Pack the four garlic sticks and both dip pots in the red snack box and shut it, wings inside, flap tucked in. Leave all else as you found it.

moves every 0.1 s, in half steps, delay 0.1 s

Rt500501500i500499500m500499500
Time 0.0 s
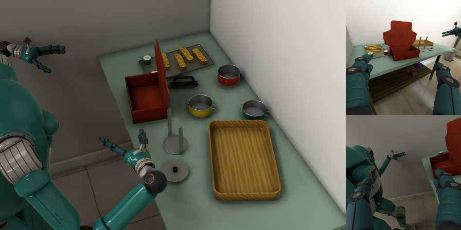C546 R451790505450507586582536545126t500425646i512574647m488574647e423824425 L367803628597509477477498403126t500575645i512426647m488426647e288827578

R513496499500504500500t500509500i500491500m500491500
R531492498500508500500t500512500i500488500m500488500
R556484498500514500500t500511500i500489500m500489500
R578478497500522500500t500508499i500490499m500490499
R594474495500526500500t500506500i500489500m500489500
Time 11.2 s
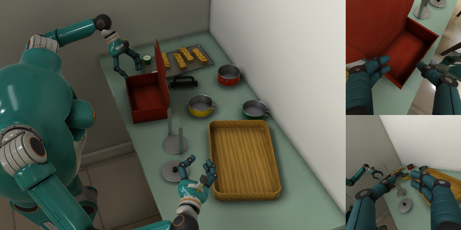C546 R515768459521507598591536478030t500476645i512523647m488523647e436797407 L451811617549576458433502426055t500537646i512465646m488465646e352789636

E602480
E572486
hold
hold
hold
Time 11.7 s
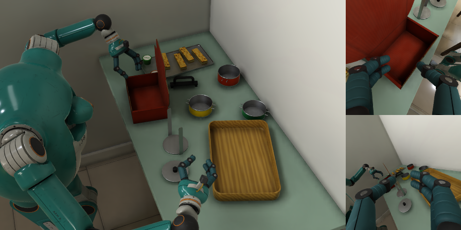C546 R515768459521507598591536478030t500476645i512523647m488523647e436797407 L451811617549576458433502426055t500537646i512465646m488465646e352789636

hold
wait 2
L500500503
L504504519499506498500
L506508540496514498500
L511512566493522497500
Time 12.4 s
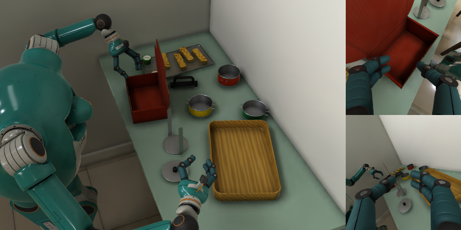C546 R515768459521507598591536478030t500476645i512523647m488523647e436797407 L451811619548576457431502427055t500537646i512465646m488465646e353789637

L513514587492528496500
L520520594491530494500
L528528591493530493500
L540538572494524495500
L552544551496516498500
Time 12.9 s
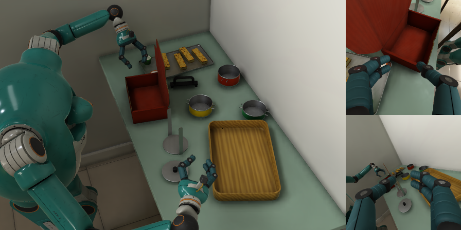C546 R515768459521507598591536478030t500476645i512523647m488523647e436797407 L456817640539570440416501446055t500537646i512465646m488465646e367786642

L559542534499508498500
L558536522502504499500
L548526512
L536514506
L520506503
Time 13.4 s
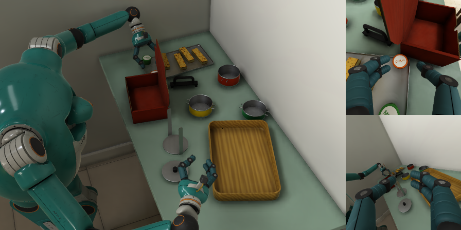C546 R515768459521507598591536478030t500476645i512523647m488523647e436797407 L470827648534568435411501455055t500537646i512465646m488465646e389786643

hold
hold
hold
L503512488
L505526477
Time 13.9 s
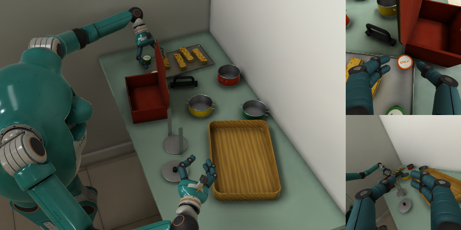C546 R515768459521507598591536478030t500476645i512523647m488523647e436797407 L473828648534569436411502455055t500537646i512465646m488465646e392786643

L502538479
L501540487
L501534494
L502524499
L500512500
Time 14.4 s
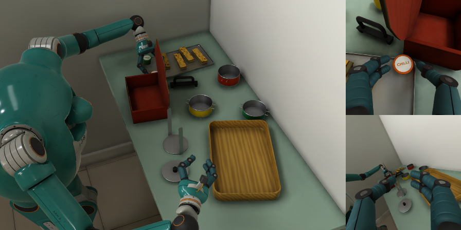C546 R515768459521507598591536478030t500476645i512523647m488523647e436797407 L473836644534569436411502455055t500537646i512465646m488465646e392791640

L500504500
hold
hold
L500504500t500495500i500505500m500505500
L500506497
Lt500495500i500505500m500505500
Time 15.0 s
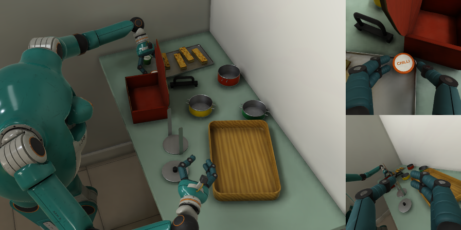C546 R515768459521507598591536478030t500476645i512523647m488523647e436797407 L474838644534569436411502454054t500536646i512465646m488465646e392791640

L500500500t500495500i500505500m500505500
L500490503t500495500i500505500m500505500
L500480503t500494500i500505500m500505500
L498476501t500499500i500501500m500505500
L497480502i500500499m500505500
